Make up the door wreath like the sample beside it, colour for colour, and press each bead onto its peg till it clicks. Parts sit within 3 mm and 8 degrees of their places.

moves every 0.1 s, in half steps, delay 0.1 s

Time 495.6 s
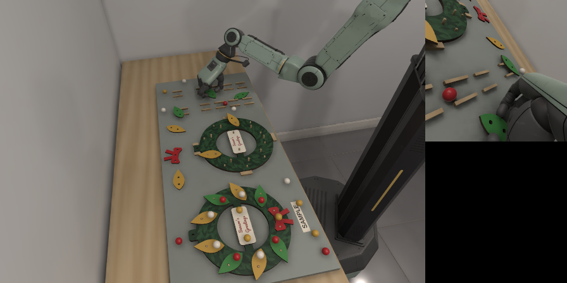C546 R491690504494599514419503442017t523530629i523581631m508552584r486549575e587644471

R500496500m500500496r500501497
R500490500
R500482500m500501498r500501497
R500476500
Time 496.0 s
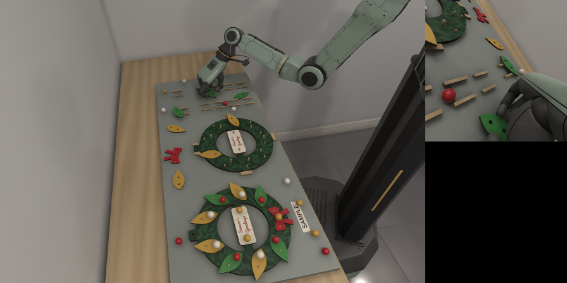C546 R491689504494599514419503442017t523530629i523581631m508552580r486550571e587644471

R500472500
R500470500
R500476500
R500488500
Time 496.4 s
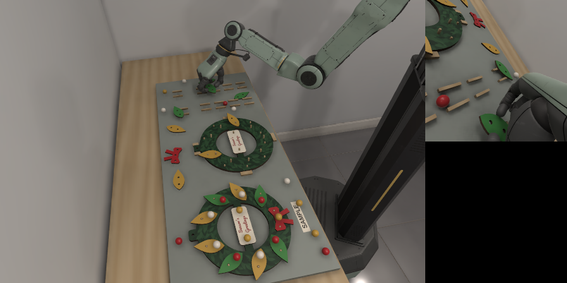C546 R491682504494599514419503442018t523530629i523581631m508553579r486550569e586643472

hold
hold
hold
R503490484498496500500
R504482464496490499500
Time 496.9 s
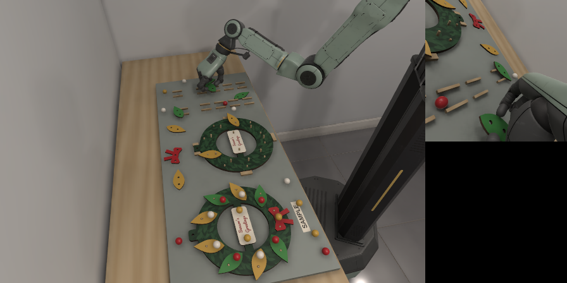C546 R491681504494599514419503442018t523530629i523581631m508553579r486550569e586643472

R508488440494482499500
R509496422494476499500
R510500413492472497500
R511500407490470496500
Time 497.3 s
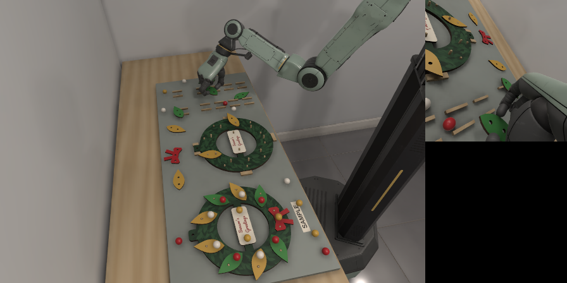C546 R492679495493599510425502434018t523530629i523581631m508553579r486550569e587644469

R512500405490470496500
R512500405490468496500
R512500405490470496500
R511502407491470494500
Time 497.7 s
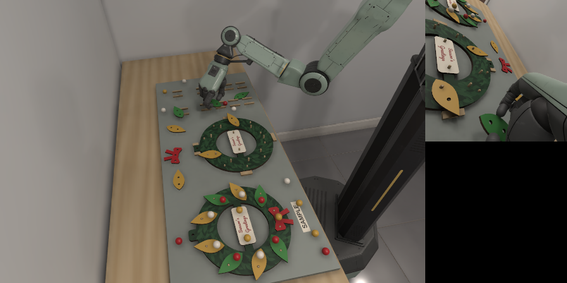C546 R495679473494600503442499419018t523530629i523581631m508553579r486550569e587645464

R509508418491474494500
R507514432492478497500
R505526456494486497500
R501532480498494498500
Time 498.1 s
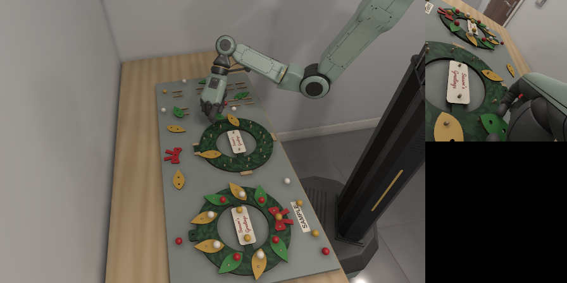C546 R498680452497600496462495408018t523530629i523581631m508553579r486550569e585645460

R501520492498498500500
hold
hold
hold
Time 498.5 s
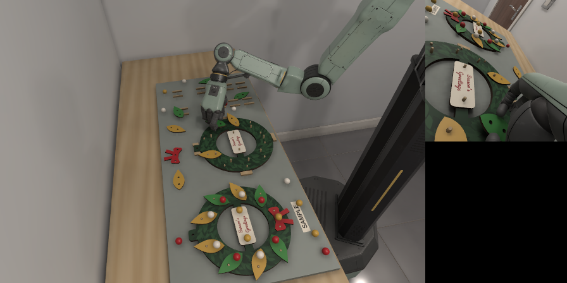C546 R498685449498600495465494406018t523530629i523581631m508553579r486550569e586645459

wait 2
R500502502
R500504500
R500504500
R500506500
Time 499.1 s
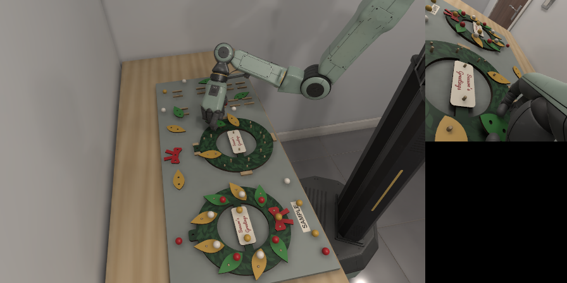C546 R498685449498600495465494407018t523530629i523581631m508553579r486550569e586645459

R500506500
R500506500
R500506500
R500508500
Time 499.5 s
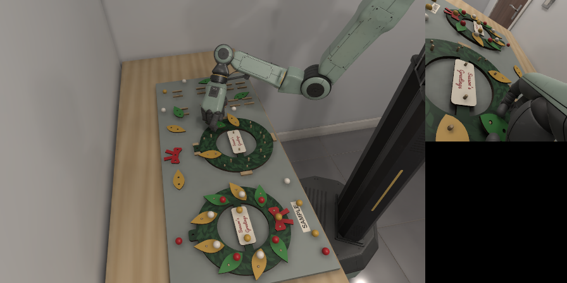C546 R498686449498600495465494407018t523530629i523581631m508553579r486550569e586646459

R500508500
R500508500
R500508500
hold
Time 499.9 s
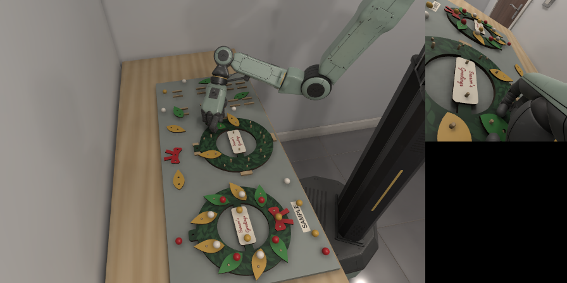C546 R498688449498600495465494407018t523530629i523581631m508553579r486550569e586646459

hold
Rt500502499i500496499m500501499
Rt500501500i500499500m500500499
Rt500499500i500501500m500499500
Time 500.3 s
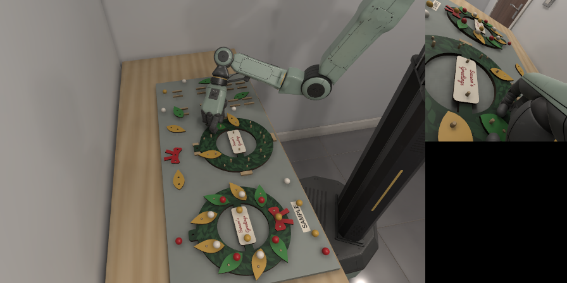C546 R498689449498600495465494407018t523530629i523581631m508553578r486550569e586646459

Rm500499501
Rt500498500i500502500
Rt500497500i500504500m500500503r500499502
Rt500495501i499505500m500500502
Rt500496500
R500498500t500497500
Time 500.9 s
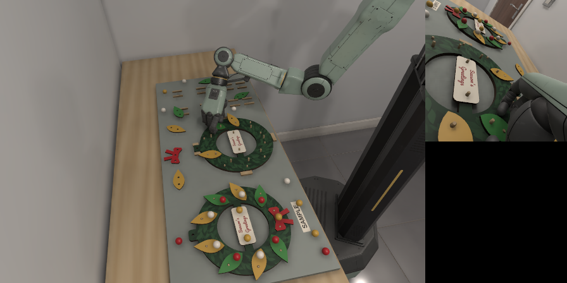C546 R498689449498600495465494407024t522526629i523586631m508552581r486549571e586646459

R500486500
R500472500t500501500m500500503r500500503
R500478500t500502500m500500506r500499505
Rm500500506r500499506
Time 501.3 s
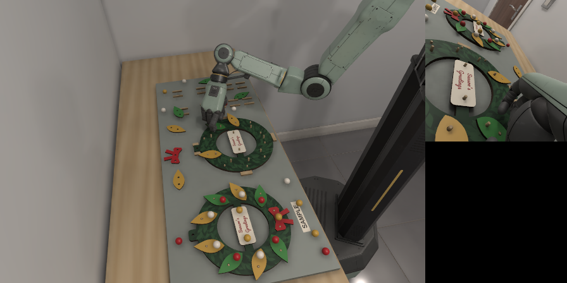C546 R498685449498600495465494407026t522525629i522587631m508552583r486549573e586646459

Ri500499500m500500505r500499505
R500500500500498500500
Rr500500502
hold
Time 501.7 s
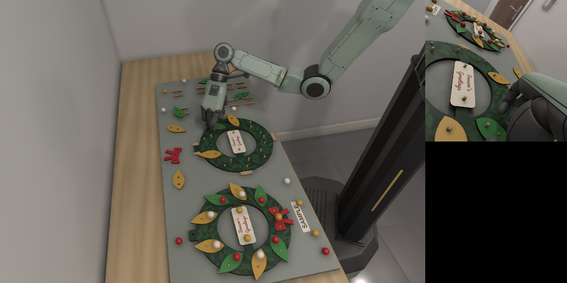C546 R498685449498600495465494406024t522526629i522586631m508552589r486548579e586645459

Rm500500501
R500490500e500490500
R500474500e500474500
R500460500e500462500
R500452500e498458500
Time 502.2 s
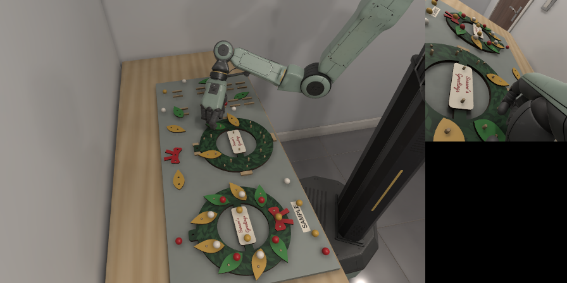C546 R498682449498600495466494406024t522526629i522586631m508552590r486548579e585643459

R500452500e498458500
R500456500e500460500
R500462500e500460500
R500470500e502460500
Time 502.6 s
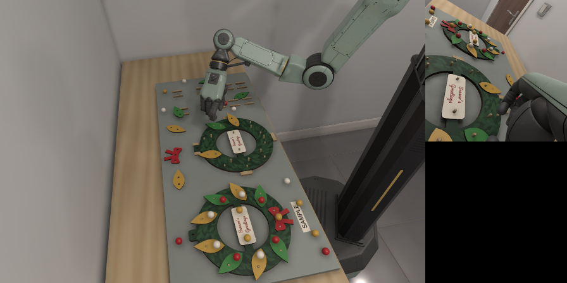C546 R498673449498600495466494406024t522526629i522586631m508552590r486548579e585634459

R500484500e502472498
hold
hold
hold
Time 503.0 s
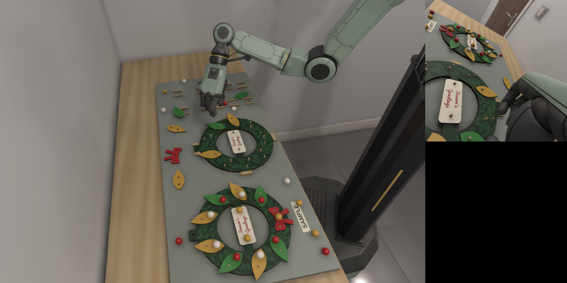C546 R498667449498600495466494406024t522526629i522586631m508552590r486548579e585628459

hold
R484504512500510500500t500501500
R465510525500520500500
R454514533502526498500
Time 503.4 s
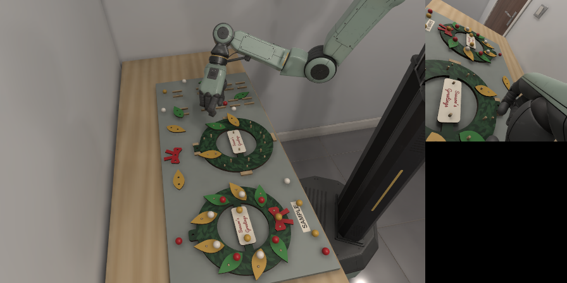C546 R497668450498600495465494407024t522526629i522586631m508552590r486548579e585628459

R445518538502530498500
R443518539502532500500
R442516541502534502500
R443516539502534502500
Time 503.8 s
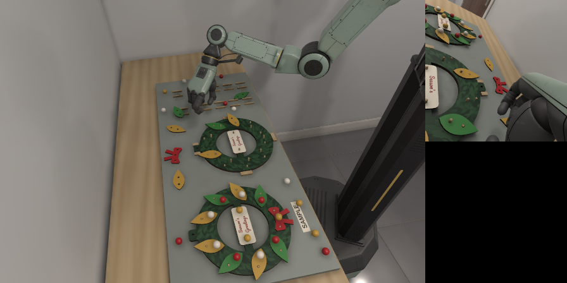C546 R485672458499600496443496418023t522527629i522586631m508552590r486548580e580625462

R443518539502534500500
R442518541502534500500
R442518541502532500500
R445516538502530502500
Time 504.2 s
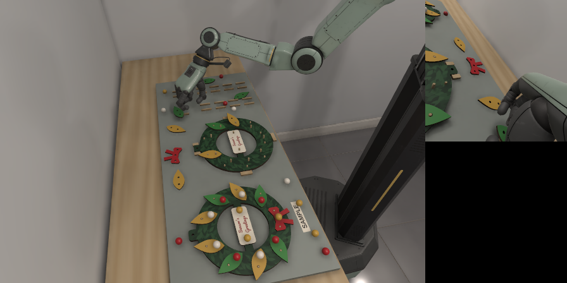C546 R474675466499600497426497433023t522527629i522586631m508552590r486548580e574622465

R450514534502530502500
R461516526502524500500
R473516518502516500500
R484510510502508502500
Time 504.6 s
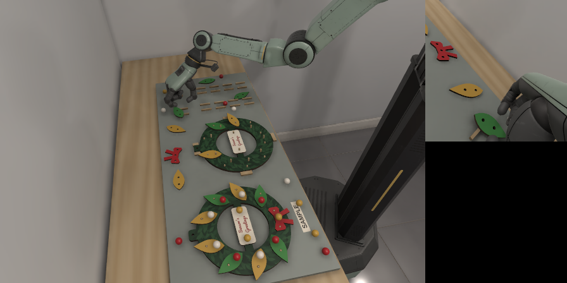C546 R462679474499600497413497451023t522527629i522586631m508552590r486548580e568618467

hold
hold
hold
hold
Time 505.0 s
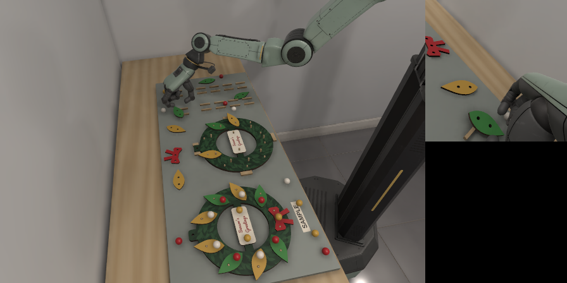C546 R460681476498600498410497456023t522527629i522586631m508552590r486548580e567617467

R494508485
R492514472
R494520477502502500500
R496522485
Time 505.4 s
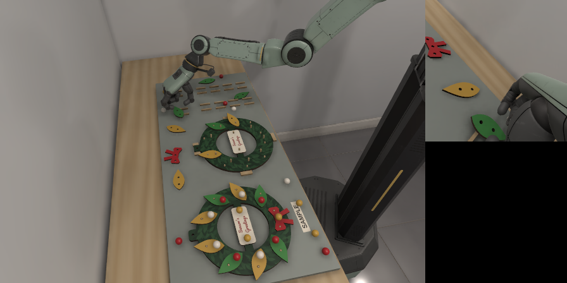C546 R459683473498600498411497455023t522527629i522586631m508552590r486548580e566617466

R499522492
R500520498500500500500
R500518502
R500512500
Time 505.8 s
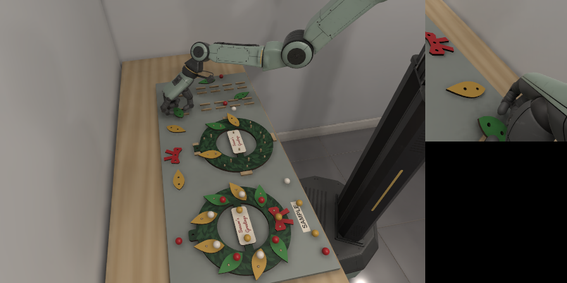C546 R458687471498600499410498456023t522527629i522586631m508552590r486548580e566617465

R500506500
hold
hold
Rt500502500i500498500
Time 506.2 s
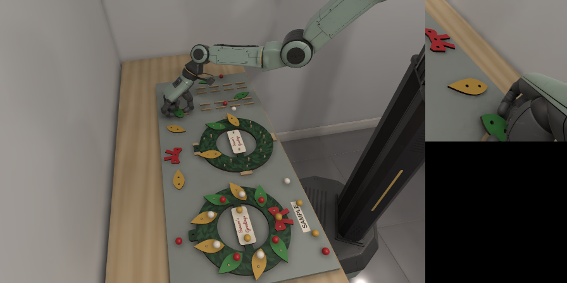C546 R458689471498600499410498456023t522527629i522586631m508552590r486548580e565616465

Rt500505500i501494500
hold
Ri501494500
Rt500498499i500499499
Rt500501498i500497498m500500498r500500498
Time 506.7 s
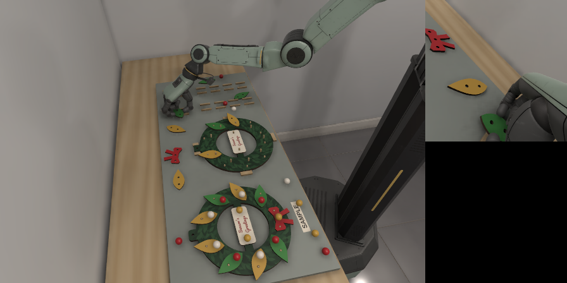C546 R458689471498600499410498456017t522530629i523581631m508552590r486548580e565616465

Rt500502498m500499496r500500496
Rt500504499i500497499
Rm500500496r500500496
Rt500502499m500500496r500500497
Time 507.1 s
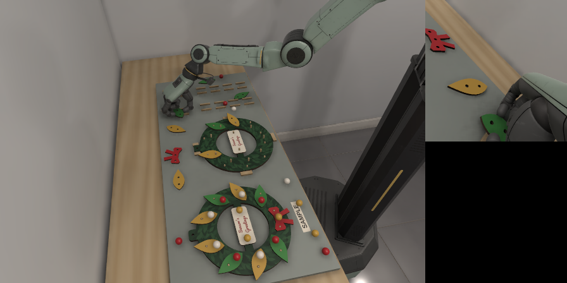C546 R458689471498600499410498456017t522530629i523581630m508551586r486548576e565616465

Rt500501499i500497499r500501497
R500498500m500501498
R500492500
R500482500r500501500
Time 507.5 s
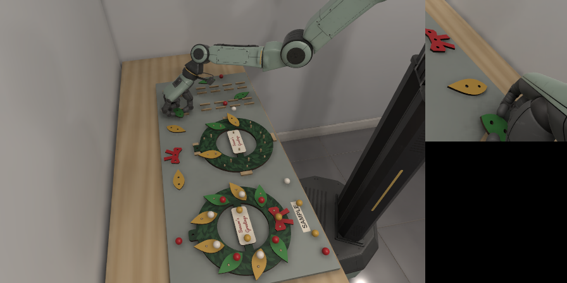C546 R458689471498600499410498456017t522530629i523581631m508552582r486549572e565616465

R503466496500498500500
R508454489500492500500
R522462467500476500500
R537476447500462498500
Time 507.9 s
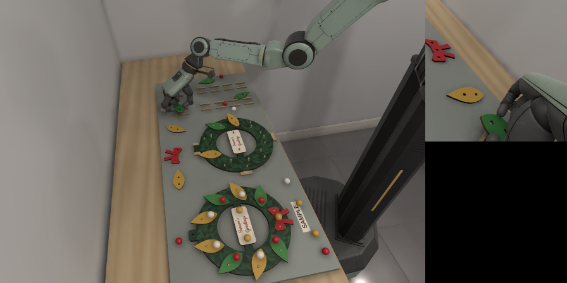C546 R460681469497600499413498452018t522530629i523581631m508552582r486550572e567618464

R548490433500452498500
R555498424498444500500t500502499i501496499
R558502418498440500500m500500499r500500499
R556500420498440498500t500503499m500501498r500500498
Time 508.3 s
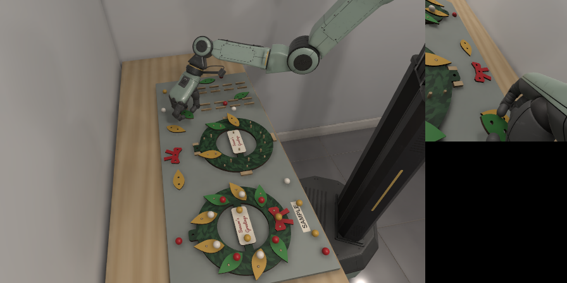C546 R471679454498600499437498422018t522530629i523581631m508553582r486550572e570620461

R556502420498442498500i500495498m500501497r500501498
R556500420498442498500r500501498
R558502420500442498500
R556500418498442498500
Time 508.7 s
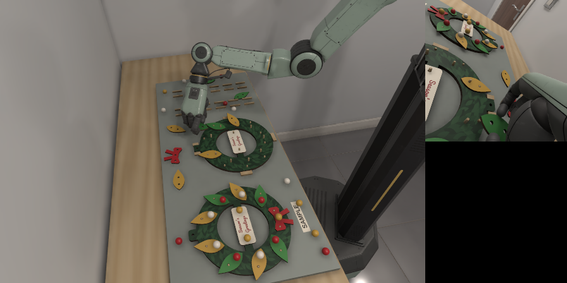C546 R483679437498600499477498403018t523530629i523581631m508554579r486551570e571621456

R556500418498442498500
R556500420498440498500
R556502420498442498500
R556502422498444498500
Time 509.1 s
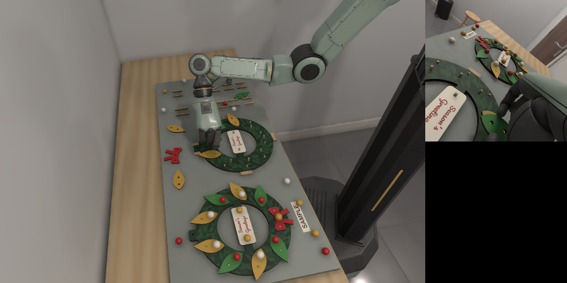C546 R496679419499600498521498402018t523530629i523581631m508554579r486551569e570621449

R550506429498448498500
R542512440498456500500
R529524460500470500500
R515534480500484498500
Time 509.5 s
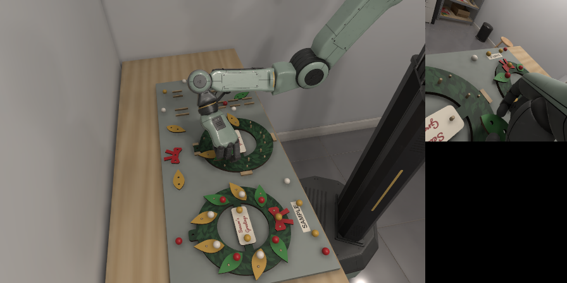C546 R506681405500600498554498416018t523530629i523581631m508554579r486551569e570621442

R505522493
Rt500502499i501496499
R500500500
Rt500501499i501497499m500500501r500499502
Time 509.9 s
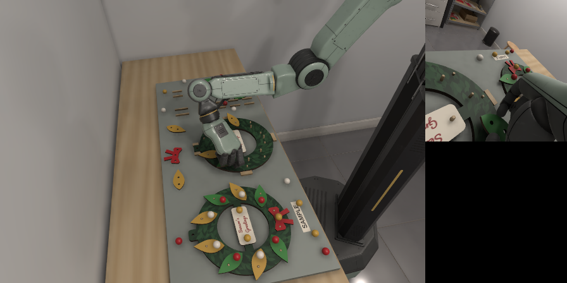C546 R507685403501600498558498418018t523530629i523581631m508554579r486551569e569620440

Ri500497499m500499502
Rm500499503r500499502
Rr500500502
hold
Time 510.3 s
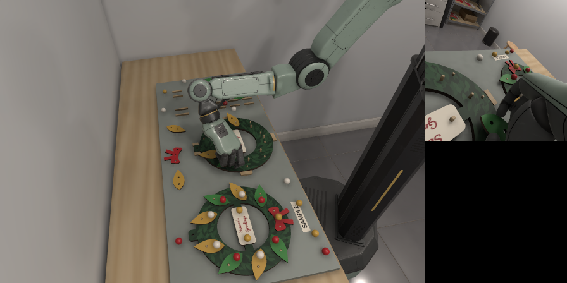C546 R507685403501600498558498418018t523530629i523581631m508553581r486550572e569620440

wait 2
R498500500
hold
R498504500
R500506500
